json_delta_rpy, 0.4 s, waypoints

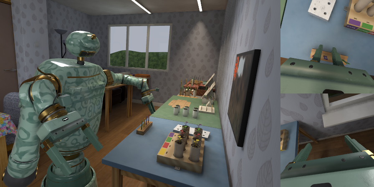R 455 -408 242, 71 1 -70, 0 -100 -1, 110. L 389 400 134, 43 2 -90, 3 -100 -1, 31. Base. Camera 730 -740 502, -36 91 -20, 93 37 5

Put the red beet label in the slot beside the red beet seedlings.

{"right": {"position": {"x": 0.2, "y": 0.0, "z": -0.3}, "rotation": {"roll": 0.0, "pitch": 0.0, "yaw": -0.1}}, "left": {"position": {"x": -40.2, "y": 41.3, "z": -22.2}, "rotation": {"roll": -0.7, "pitch": 5.4, "yaw": -2.0}}, "base": {"forward": 0.1, "left": -0.2, "turn_left": 0.0}}
